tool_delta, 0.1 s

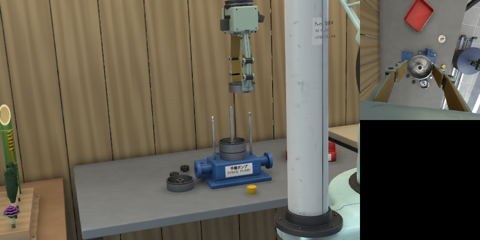R 186 236 1599, -1 100 -2, 25 -2 -97, 85. Camera 536, -1 21 98, 100 6 0

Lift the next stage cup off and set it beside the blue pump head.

R533466524502501500490
